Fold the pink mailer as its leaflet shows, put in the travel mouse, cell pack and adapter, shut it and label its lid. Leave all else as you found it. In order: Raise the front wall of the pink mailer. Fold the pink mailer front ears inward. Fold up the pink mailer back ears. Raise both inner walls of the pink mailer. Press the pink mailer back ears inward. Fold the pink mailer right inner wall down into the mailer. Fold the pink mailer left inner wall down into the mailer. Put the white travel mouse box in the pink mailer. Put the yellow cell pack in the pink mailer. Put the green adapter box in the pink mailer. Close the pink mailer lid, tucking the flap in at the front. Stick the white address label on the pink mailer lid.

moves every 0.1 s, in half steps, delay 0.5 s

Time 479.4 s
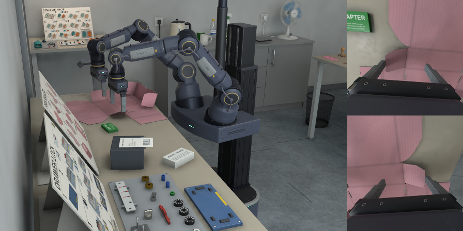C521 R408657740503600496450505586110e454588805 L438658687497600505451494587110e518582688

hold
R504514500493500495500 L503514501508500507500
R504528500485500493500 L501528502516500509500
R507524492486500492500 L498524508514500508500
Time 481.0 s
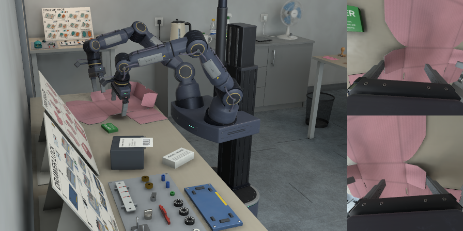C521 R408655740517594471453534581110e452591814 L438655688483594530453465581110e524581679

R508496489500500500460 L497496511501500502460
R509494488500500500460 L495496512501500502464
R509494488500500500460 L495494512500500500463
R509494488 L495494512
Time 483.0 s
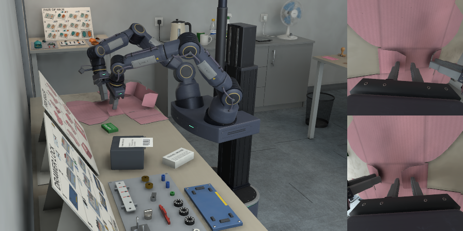C521 R417662725518593468454537581030e449593807 L429661703481593533454463581030e516585684

R501500502 L503504501
R496478509503500501500 L507484492499500498500
R489454522506500503500 L514460479494500497500
R482444537510500506500 L523446462488500495500
R478452546514500508500 L530450454486500492500
R475446550514500508500 L533446452486500492500
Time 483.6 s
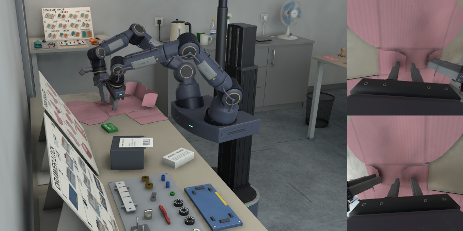C521 R417662725518593468454537581029e449594807 L429662703481593532454463581029e516585684

R478438551510498506515 L534438454489500492516
R484446561507500505500 L546446454490500494500
R487466576509500504534 L559466449490500494535
R493482586509500504500 L571482447490500494500
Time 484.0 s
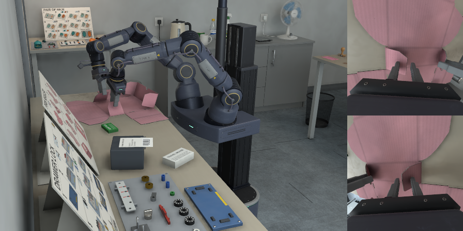C521 R413653731515596475453529583030e453590808 L433653697485595526453470583030e519582685

R496496589509500504539 L575492450490500494540
R500506587507500505500e527486545 L576504456490500494531
R503512589507500505530 L579512457490500494536
R515526581509500504500 L578526471490500494500
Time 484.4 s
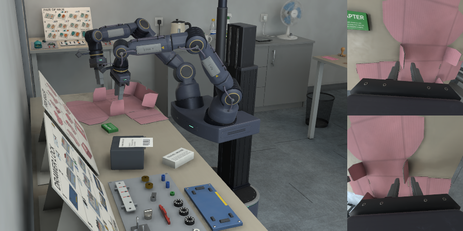C521 R409644741511597480452523584036e456586810 L440644688489597519452478585031e523579685

R524538569509500504513 L575538484490500494515
R535552551509500504500 L565550503492500493500
R538554536506500503500 L551552513493500495500
R528538519504500503500 L529538516494500497500
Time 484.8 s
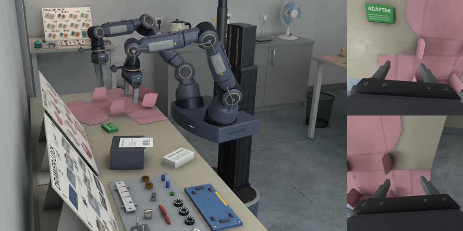C521 R409644762508599486451516585097e464582821 L457644677493599512451487586095e538572683

R516516509 L515518507
R505502502 L505504502
hold
hold
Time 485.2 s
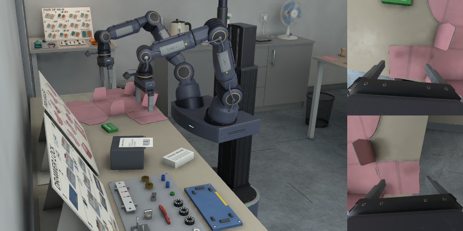C521 R414654773505600492450510586110e471578826 L470653676497600506450494587110e545569683

hold
R504514498504500503500 L504514498
R504528495506500503500 L505530497
R506538494509500504500 L507540496
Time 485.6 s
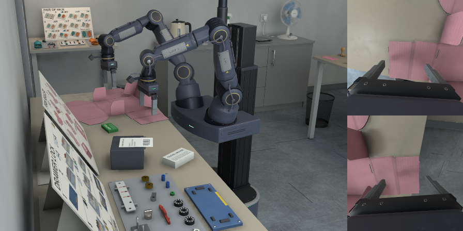C521 R416656774505600492450509586110e472577826 L472656677498600504450496587110e546569684

R506534494507500505500 L507538496
R505530497 L505532497
R504524498 L503526501
R504512495 L498512505
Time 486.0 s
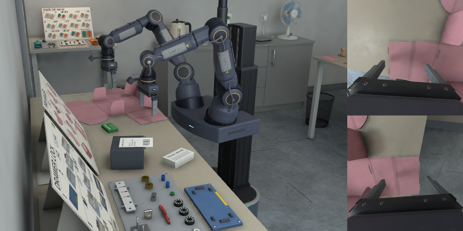C521 R416658774504600494450507586110e472577826 L472658677498600504450496587110e546569684

R509502491 L495504512
R510498485 L493502517
R509498488 L491502521
R505498493
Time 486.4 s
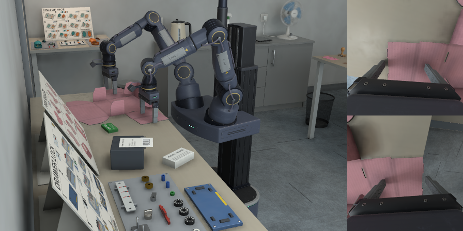C521 R417665773502600498450502587110e470578825 L473665677498600504450496587110e543570683

L495500512
R506494494 L495496512
R506486494496498497500 L495488512
R507476492 L495476512
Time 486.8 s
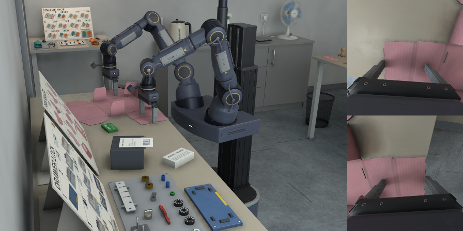C521 R418666771501600498450502587110e469578824 L472666678499600502450498587110e542570683

R508468489 L494468515
R510466485 L493466517
R513466482 L492466518
R514470479 L489468522
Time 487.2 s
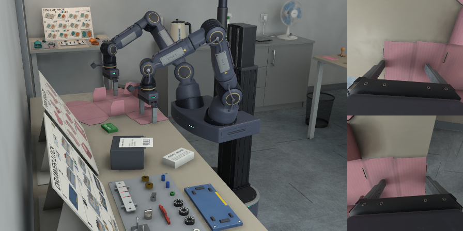C521 R418665771501600499450502587110e470578824 L472665678499600502450497587110e542570684

R514470476495500498500 L490470524506500503500
R514470476486500492500 L488470525514500508500
R513474482477498487500e501506518 L491474521521502514500
R498506508484498491500 L506506494516502509500
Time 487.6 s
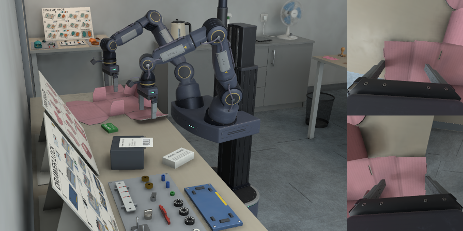C521 R419659770501600499450502587110e472577824 L471659679499600502450498587110e544569685

R483538532495498498500 L519536472505500502500
R482538533 L520538471499500498500
R492518518501500502500 L514518483
R499502507
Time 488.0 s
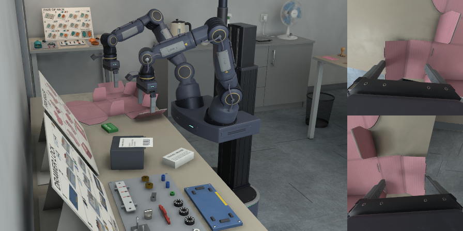C521 R420653768505600493450509586110e473576824 L470653682496600508450491586110e546569684

hold
hold
hold
R502514499493500495500 L500514500507500505500
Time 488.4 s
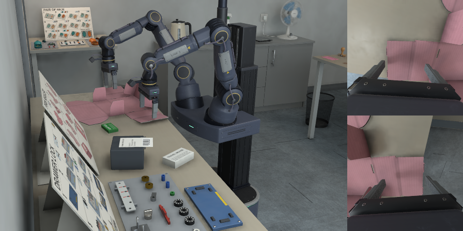C521 R417658773506599491450511586110e472578826 L472659677495599509451489586110e547569682

R504528498485500490500 L498528501515500510500
R507524492486500492500 L495526507514500508500
R510506485490500494500 L493508515510500506500
R508486486491500496500 L494488515510500506500
R506476494488500495500 L496476509513500507500
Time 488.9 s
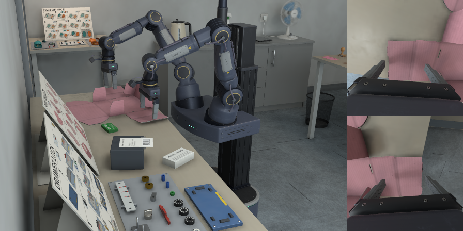C521 R417659773505599491450510586110e472578827 L473659677495599510451489586110e547569682

R507466492485500493500 L496464509515500510500
R509460491484500491500 L497460511517500511500
R509460488483500489500 L495460512517500511500
R509466488486500492500 L494466515515500507500
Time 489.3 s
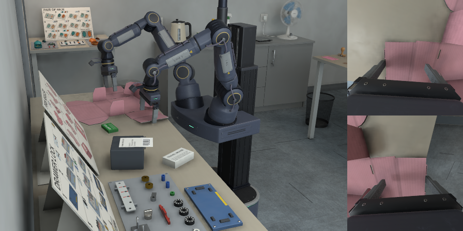C521 R418663771511598483451520585110e470580828 L472663678490598518451480585110e547570680

R512476484490500494500 L492476518510500506500
R513486482496500497482 L491486521504502503482
R510498485504498503500 L494496515497502499500
R507504492510498506464 L498504508491500496464
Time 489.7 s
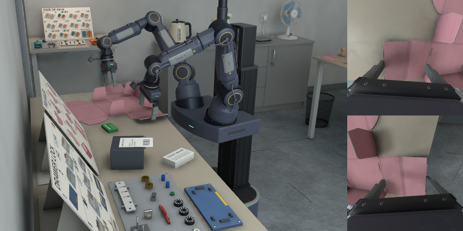C521 R419656770516595473453531582110e471579830 L471656679484595528453468582110e551570679

R505508493514500508500 L498508505485498493500
R507510492517500511460 L496510509481500490460
R507510492520500512472 L497510511479500486474
R507510492523500513469 L497510511479500486470
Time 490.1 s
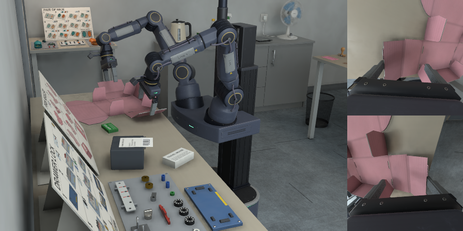C521 R420652768518593468454537581110e472579830 L470652682482593532454463581110e552570679

R507508492523500513500 L498508508477500487500
R509506491520500512475 L497510506480500488475
R503504501515500510500 L502506499484500491500
R500500504511500508475 L506502494487500493475
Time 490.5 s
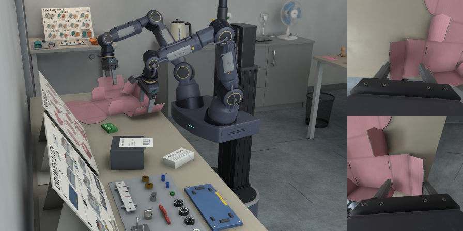C521 R421654766512597479451524584062e472577827 L469654683487597522452475584061e548569682

R498500508507500505500 L509500491491500496500
R497500506506500503500 L506500494494500497500
R501500502504498503500 L503500501
R501500502
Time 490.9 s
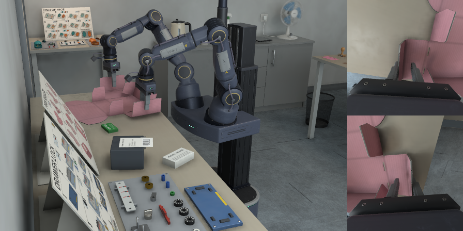C521 R421655766504600494451507587020e472576823 L468656684497600507450492586020e543569685

hold
hold
R504490498506500503500 L499490503494500497500
R506480494510500506500 L497480506487500493500
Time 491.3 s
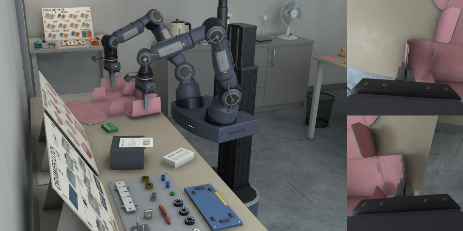C521 R420656767501600500450501587002e472576822 L469656682500600501450499587003e543569686

R509468488514500508500 L495468512486500492500
R511460483513500507500 L492462518487500493500
R516458475513500507500 L488460525490500494500
R520458471513500507500 L485458531487502493500
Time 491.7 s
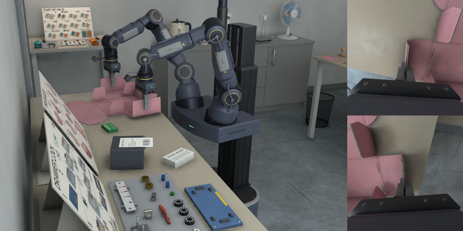C521 R420656767500600500450500587002e472576822 L469656682500600501450499587002e542569686

R524462464513500507500e489502476 L483462535487502493500
R525466461510498506500e486504474 L480466538487500493500
R523474462510498506500 L480474538490500494500
R522482465509500504500 L481482536493500495500
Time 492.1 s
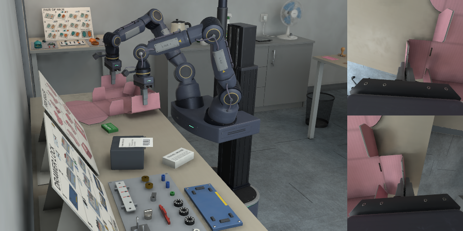C521 R421650765495600509450490586002e473575819 L468651684505600492450509586002e540569689

R519488472507500505500 L486490528494500497500
R514492481506500503500 L491494521494500497500
L496498514
R502498499 L499502503503500501500
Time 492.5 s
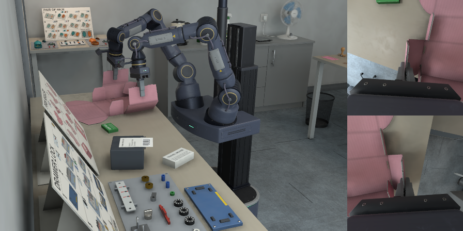C521 R425643759490598518451480585002e472575815 L464643691510598483451520585002e535569695

R492504518487500493500 L511508483516500509500
R483512535473500483500 L522516465529500516500
R477522545459500475500 L530524454542500523500
R477530545452500471500 L530528454548500526500
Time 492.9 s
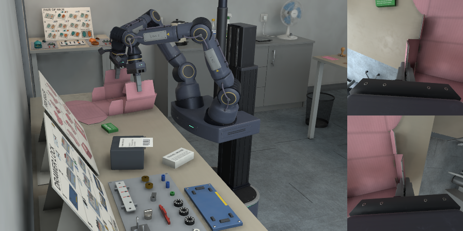C521 R428640753487596524452473584002e470575810 L461640696514596476452528583002e530571699

R477538542449500469500 L529532457552500528500
R483540535451500470533 L524532464548500526533
R490526519469500481500 L515520478530500518500
hold
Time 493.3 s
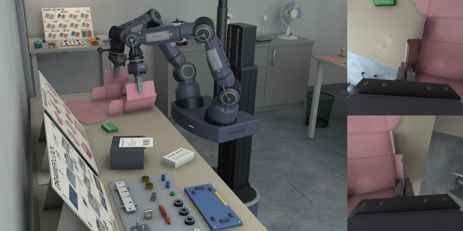C521 R427641756491598515451482585002e472574814 L463641693508599485451517586002e535569695

hold
L502498499
hold
R502494504 L504494498
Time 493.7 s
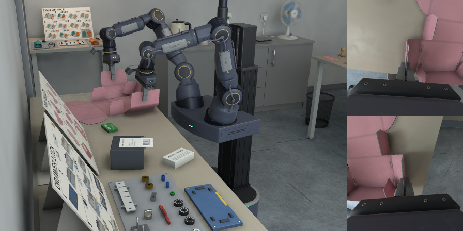C521 R421647765511598482451521585002e474576826 L468647685489597519452478585002e549569683

R499472507 L508470493
R494446515 L511444487
R493430515e507496505 L511432483
R493432513 L507436483
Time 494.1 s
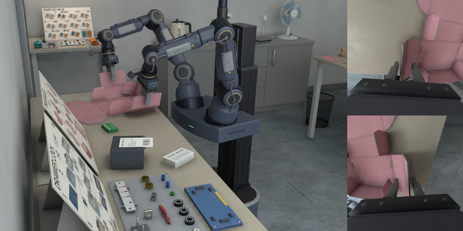C521 R421648766514596477452527583035e474577827 L468648684486596524453472584035e550569682

R494454489505500502500 L480454479495500496500
R496474463512500505500 L453474476491500491500
R497492445515500506500 L431500487489500488500
R497498445515500506500 L431514503489500488500
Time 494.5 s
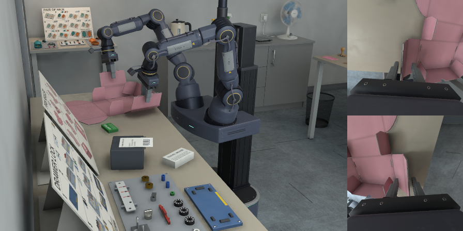C521 R420641768514596477452527583035e475575827 L470641682486596524453472584035e554568682

R500504445516498505500 L433524519488500491500
R500508445515498506500 L437528526486500492500
R501512444515500506500 L437530530486500492500
R500514445515500506500 L438530532488500491500
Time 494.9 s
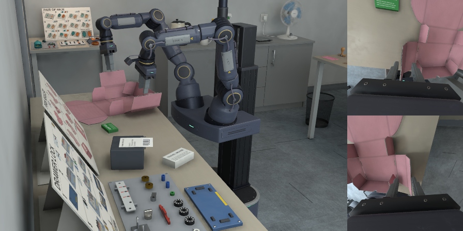C521 R419633764512598482451522585035e472576823 L464633677490597520452477585035e544570682

R499516448515500506500 L441532530488500491500
R500514454515500506500 L447528529489500492500
R502508470 L466518521493502495500
R501502486 L486506508
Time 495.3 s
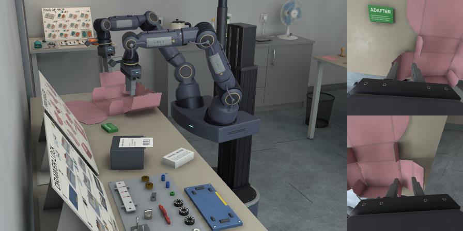C521 R418634754509599491450512586035e466578817 L451637680496599513450487586035e531574684

hold
hold
hold
L503514501503500494500
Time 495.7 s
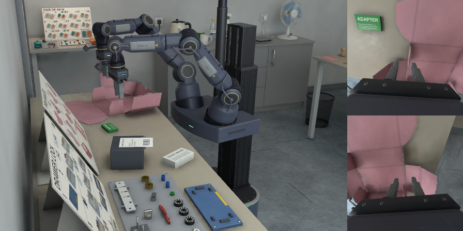C521 R417637744506600502450501587035e461581806 L439644687503600505450498587035e515582691

L501528502507500487500
L498538501509500484500
L499536503511500483500
L499536503511500483500
L499534503509500484500
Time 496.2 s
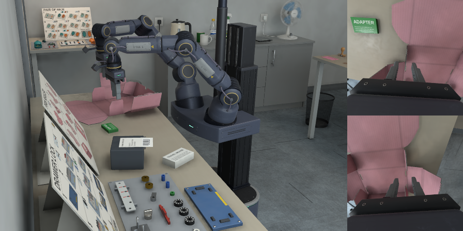C521 R417638742505600503450500587035e460582804 L437645688505600503451499587035e512585692

L501522502506500490500
hold
hold
L503498501500500500465
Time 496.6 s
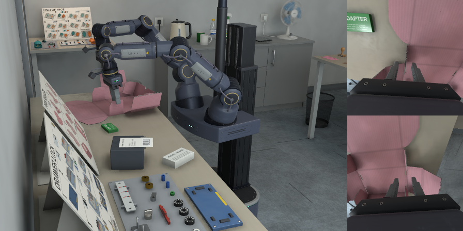C521 R417638742505600503450500587035e460582804 L436652688517598510451499587035e504594691

hold
hold
hold
hold
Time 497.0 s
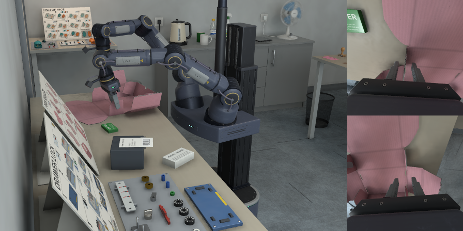C521 R417638742505600503450500587035e460582804 L436656688523596513451499587035e501598691

hold
hold
hold
L502498499499500503500
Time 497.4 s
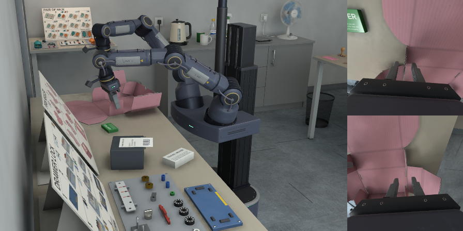C521 R417638742505600503450500587035e460582804 L436656688523596514451499587030e501598691

L504496500495500507500
L506494503492500514500
L512492505486500521500
L513490507485500527500
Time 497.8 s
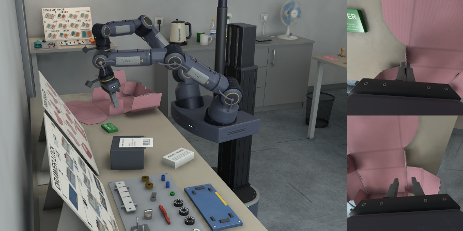C521 R417638742505600503450500587035e460582804 L436656688523596514451499587002e501598691

L515490507482500533500
L515490507481500536500
L515492507481500536500
R503502501502500499500 L515492507479502537500
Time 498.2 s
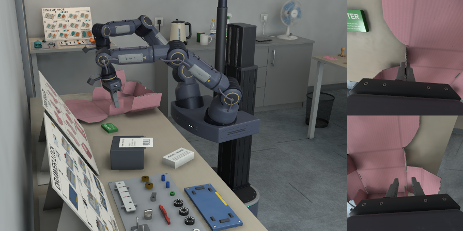C521 R417638742505600503450500587035e460582804 L436655689517598510450500587002e504594691

R503518501506500494500 L515494507478502535500
R501536502508500486500 L518494508478500535500
R499548503511500483500 L516496509482500533500
R497548504511500483500 L516498509483502532500
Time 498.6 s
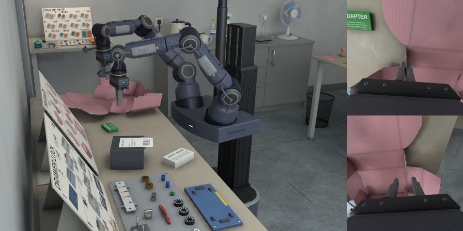C521 R417637742505600503450500587035e460582804 L440654690491600496450500587002e521577693

R501548502511500483500e466540475 L515500507484502529500
R501544502509500484500 L513500507486500524500
R501528502505500488500 L509502504490500515500
hold
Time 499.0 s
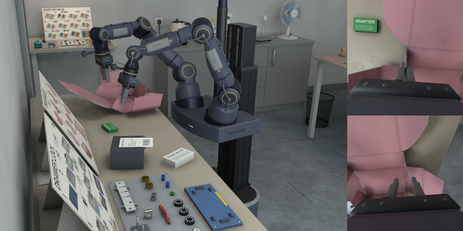C521 R417644742513599508450500587035e456586801 L443653692468593482450500587002e534569697

hold
R502498499501500502465
hold
R503498501500500500500
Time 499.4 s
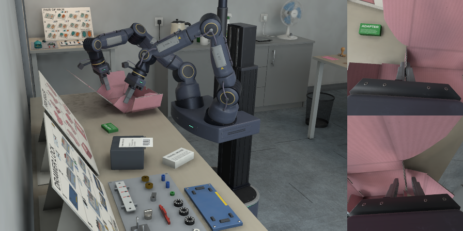C521 R417653742524596514450500587035e450592797 L445652693453584474451500587002e541566701

hold
hold
hold
hold
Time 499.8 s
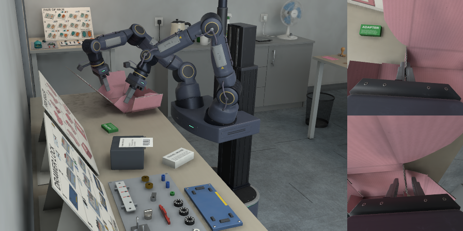C521 R417653742524596514450500587030e450592796 L445652693452584474451500587002e541566701

hold
L503498501500500500500
hold
hold
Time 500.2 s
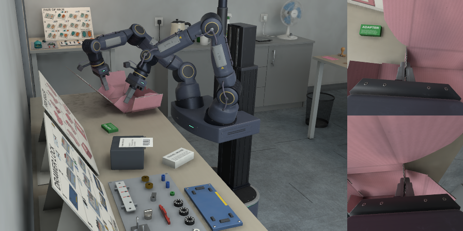C521 R417653743524596514450500587002e450592797 L445652693452584474451500587002e541566701

hold
L502500499498500501533
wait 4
L500498500
hold
hold
